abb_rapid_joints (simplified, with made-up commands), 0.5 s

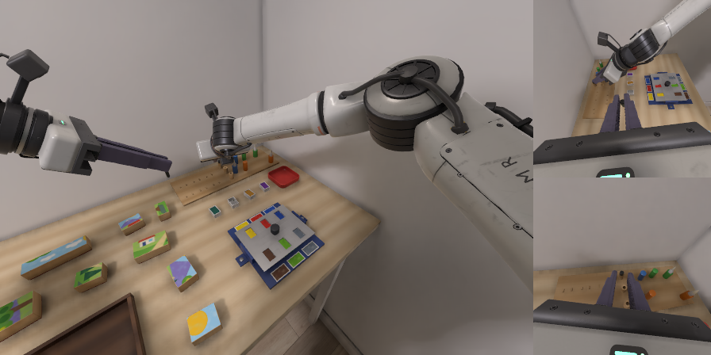R joints 107 1 -125 66 -111 40 76, 729 19 923, 75 14 -64, 18 -98 0, 24. L joints 124 59 -113 109 -60 41 -16, 527 124 1045, 42 -65 -64, -84 -54 0, 11. Torso joints 287. Base. Head -12 38. Camera 154 -18 1269, 77 -16 -62, -21 -98 0
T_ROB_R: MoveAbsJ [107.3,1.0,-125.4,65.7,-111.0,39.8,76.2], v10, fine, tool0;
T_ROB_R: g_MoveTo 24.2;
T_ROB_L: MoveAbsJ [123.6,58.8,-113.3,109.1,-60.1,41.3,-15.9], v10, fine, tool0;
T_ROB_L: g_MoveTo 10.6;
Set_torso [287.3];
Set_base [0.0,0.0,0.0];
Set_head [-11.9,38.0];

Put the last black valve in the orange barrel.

T_ROB_R: MoveAbsJ [104.6,-0.5,-125.3,60.6,-110.1,38.4,73.3], v50, fine, tool0;
T_ROB_L: MoveAbsJ [123.6,58.8,-113.2,108.9,-59.9,41.6,-16.1], v10, fine, tool0;
T_ROB_L: g_MoveTo 0.3;
